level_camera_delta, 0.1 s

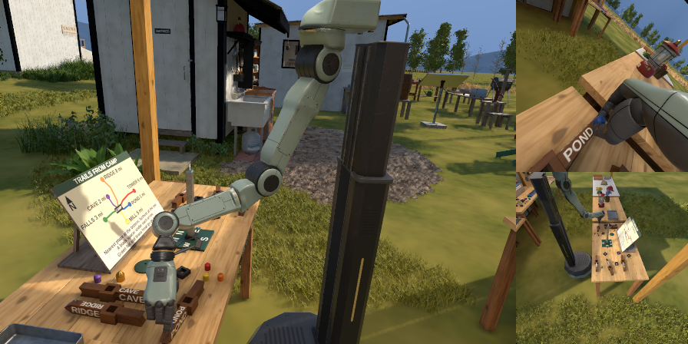R -213 686 698, 0 100 -4, 11 -4 -99, 5, tips 20 41 148, 21 75 149, 9 54 76, -13 51 68. Base. Camera 740, 2 33 94, 100 -5 0

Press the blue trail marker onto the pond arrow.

R501509501500500500495t508552470i511451470m500499500r500499500 B500500500
